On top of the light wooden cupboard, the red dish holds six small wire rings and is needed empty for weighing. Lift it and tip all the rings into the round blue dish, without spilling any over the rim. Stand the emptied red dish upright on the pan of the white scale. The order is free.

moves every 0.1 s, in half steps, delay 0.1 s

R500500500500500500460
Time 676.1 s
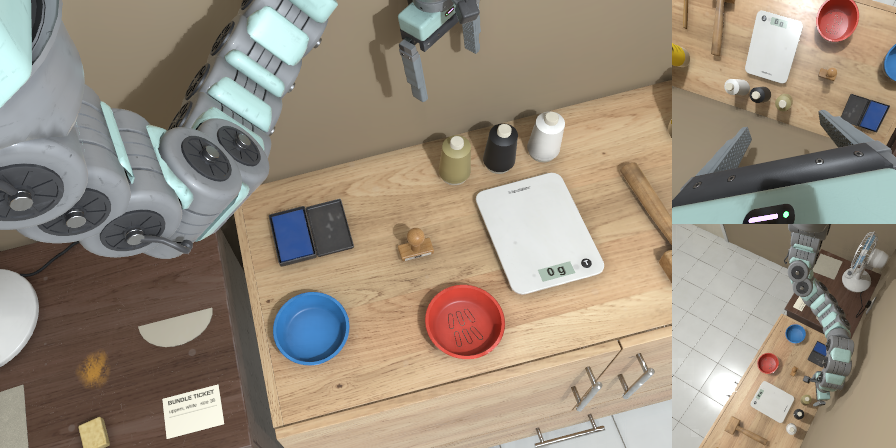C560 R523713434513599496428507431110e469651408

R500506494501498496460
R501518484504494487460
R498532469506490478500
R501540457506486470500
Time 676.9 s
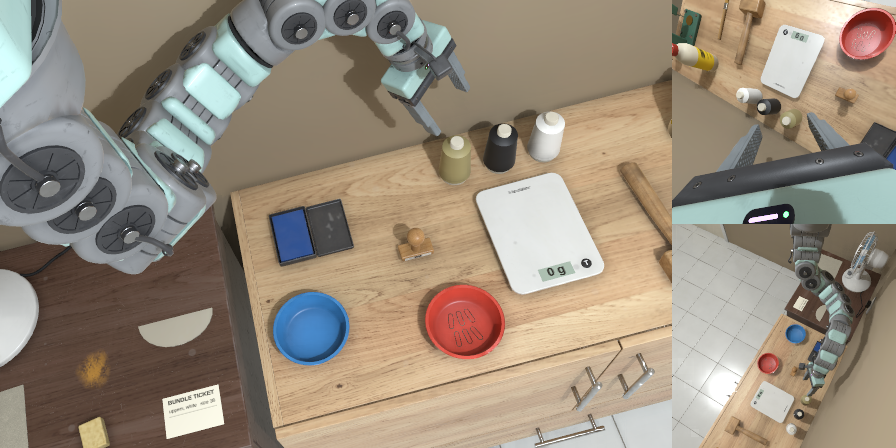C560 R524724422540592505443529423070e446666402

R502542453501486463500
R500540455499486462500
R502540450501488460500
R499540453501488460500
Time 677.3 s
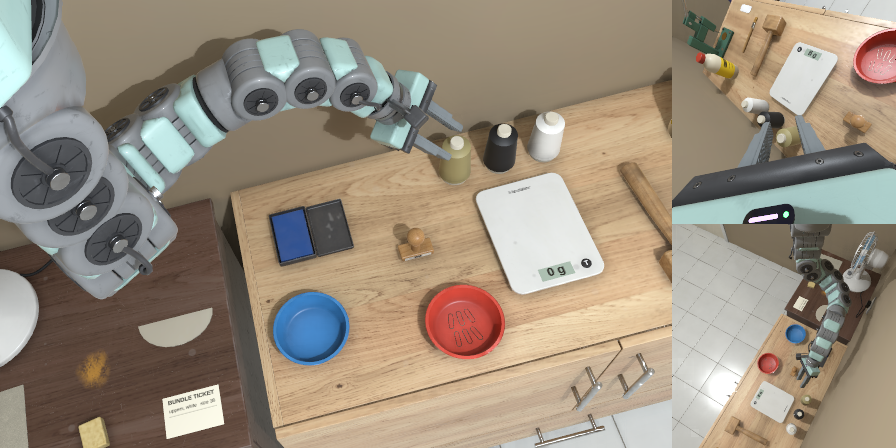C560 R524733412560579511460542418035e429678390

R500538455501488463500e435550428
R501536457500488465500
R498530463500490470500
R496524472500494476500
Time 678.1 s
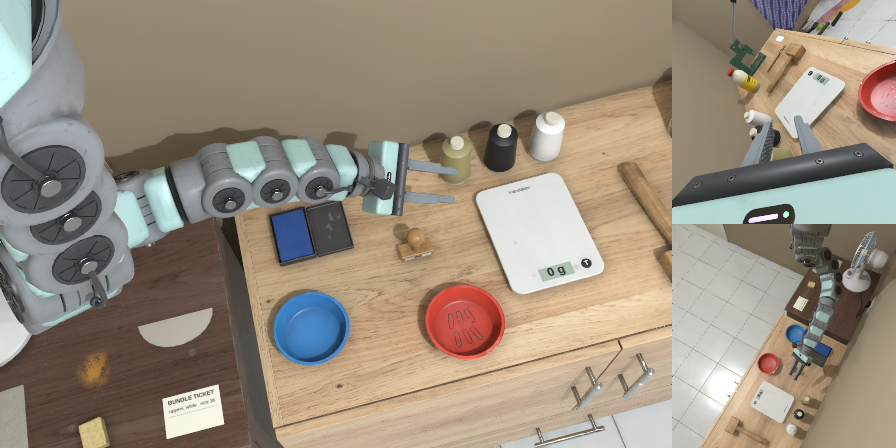C560 R524743400581555518485551415034e412694368

hold
B500499500
B499491500
B498476500
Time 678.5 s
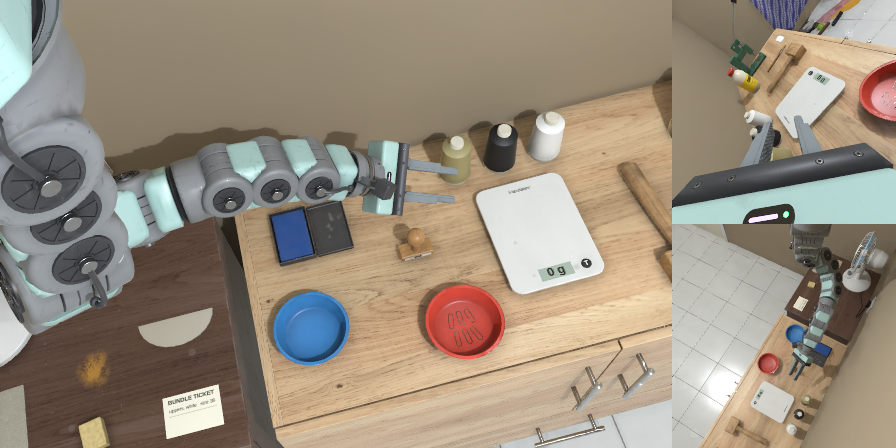C560 R524743400581555519485551415034e412694368

B496461500
B495450500
B494445500
B495444499
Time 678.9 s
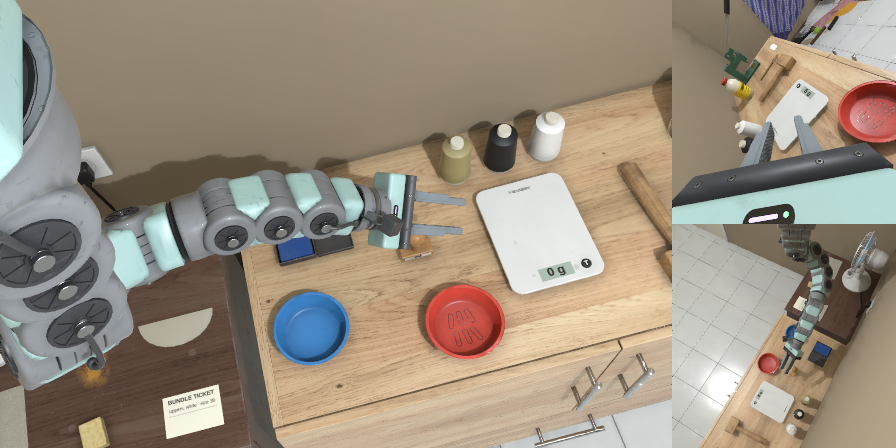C560 R526743382581555518485551415034e414694354

B495448499
B496458500
B497472500
R499500504501500499500 B499487500
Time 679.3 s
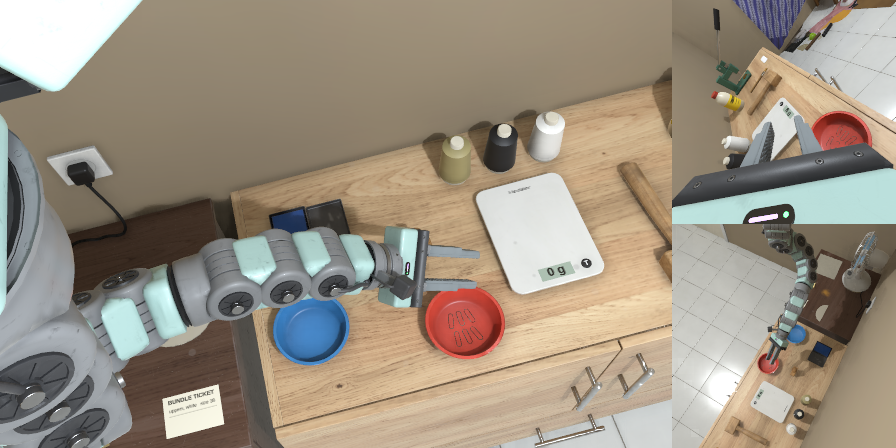C560 R529743361581555518485551415034e417694331

hold
R500500503
hold
hold
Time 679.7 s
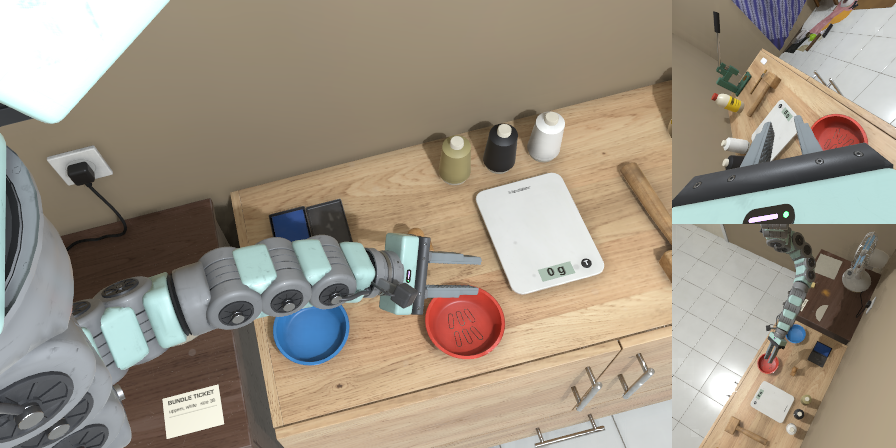C560 R529743360582555519485551415034e417694328

hold
R495514479496496499500
R491530457491492498500
R485544433487488499500
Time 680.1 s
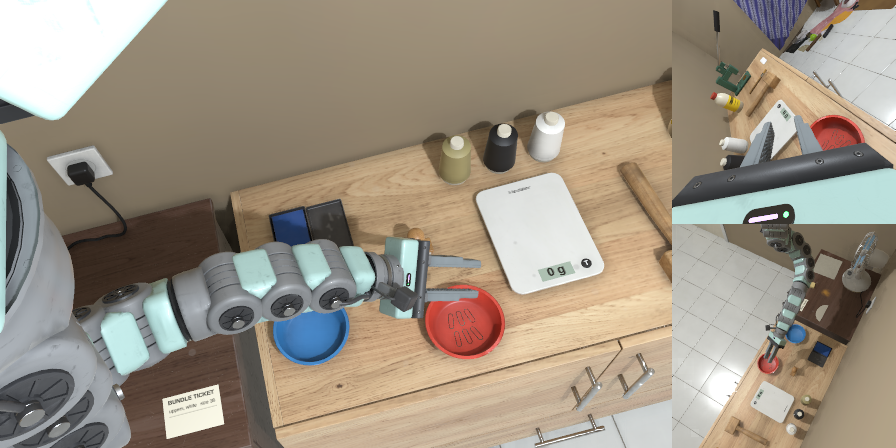C560 R529744359582555519486550415034e417696326

R483550423486488498500
R483552420484488497500
R485550430487488496500
R489542444489492498500
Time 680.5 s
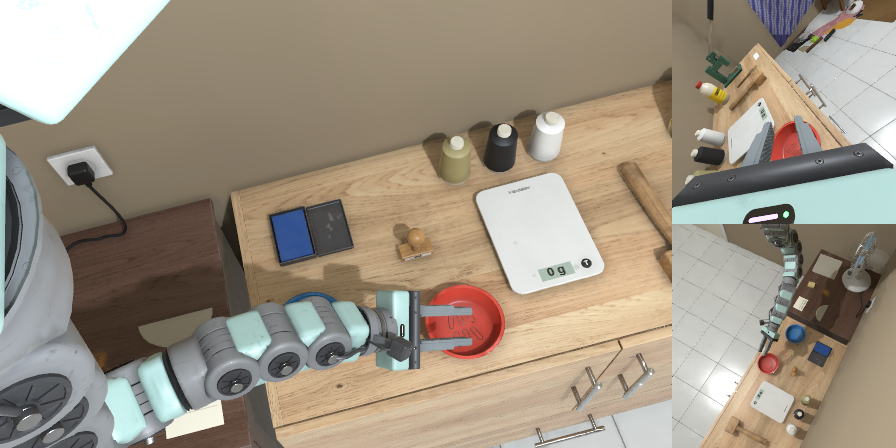C560 R525755342581555521496541409034e416706305

R491534459491496498500
R495518482496498499500
hold
hold
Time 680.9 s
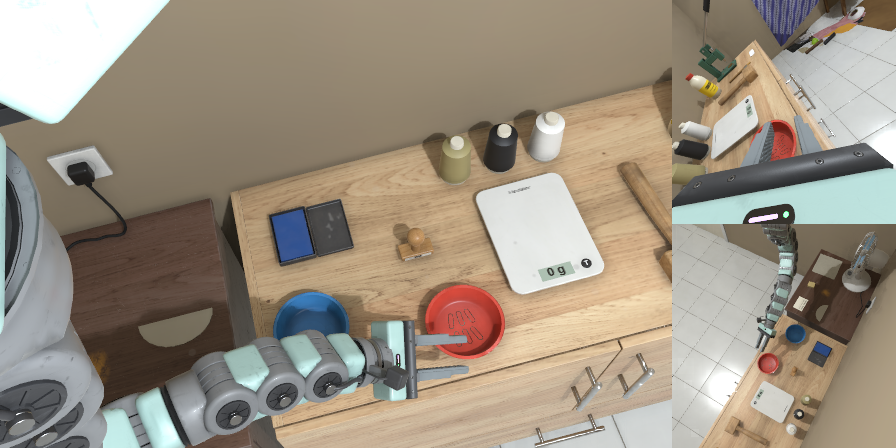C560 R523761334581555521499536407034e415709295

hold
hold
hold
R500500503
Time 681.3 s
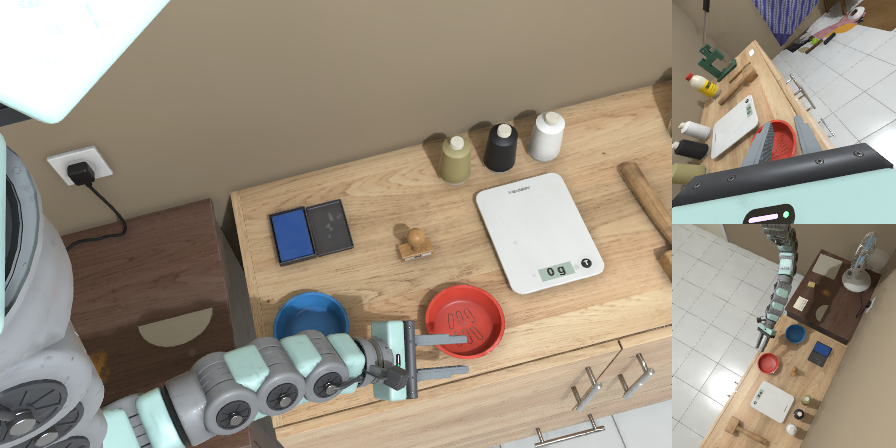C560 R524761334581555521499536407034e415709295

hold
hold
hold
R511516502
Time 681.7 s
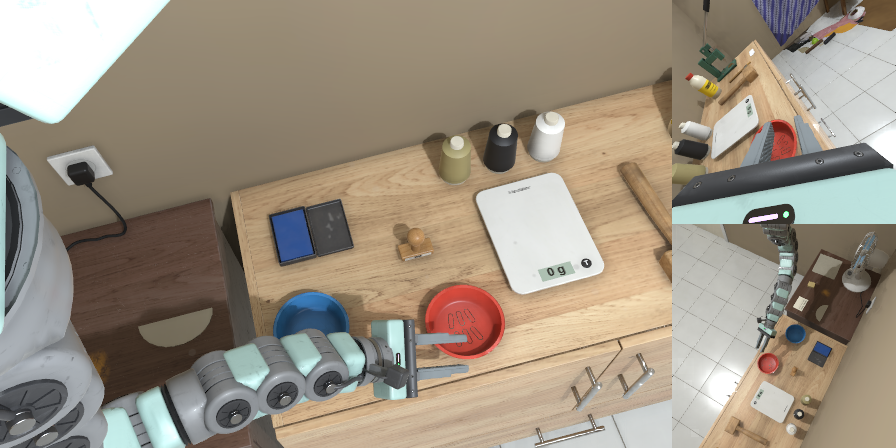C560 R524761335580556521499536407034e415709295

R523532504
R529540507e526518518
R523540504e522516520
R512546505
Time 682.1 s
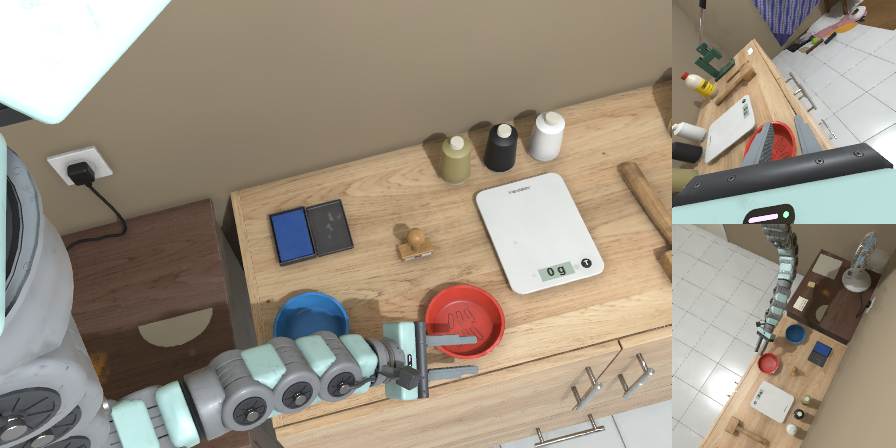C560 R528768336581555521499536407034e419711298

R508540510
R502540513
R502538513500498500490
R501536511
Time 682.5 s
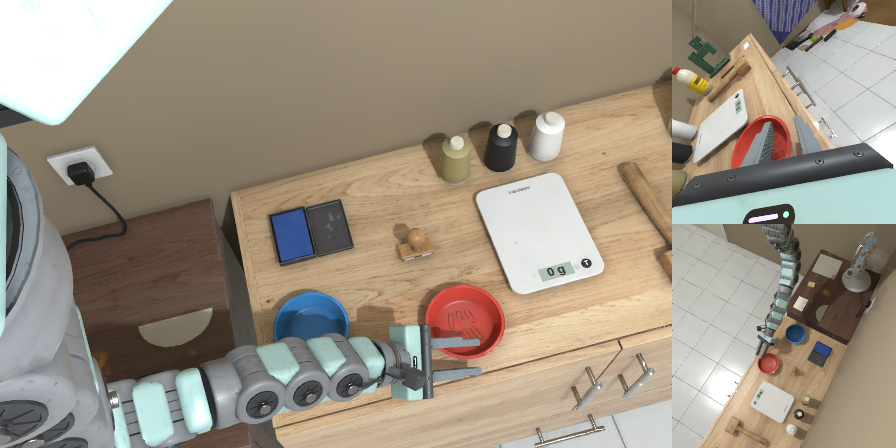C560 R530776338581555521499536407034e422714304

R498534509
R497518506
R499508501
hold
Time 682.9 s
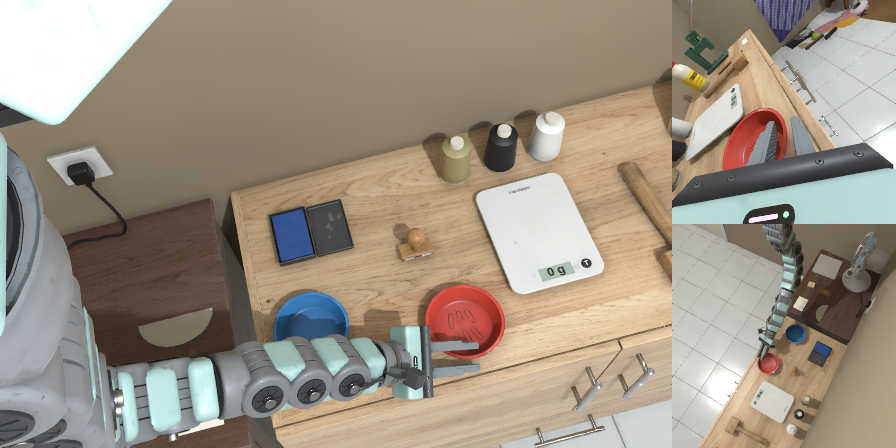C560 R530781340581555521500536407024e423715309

R500500500500500500476
hold
hold
hold
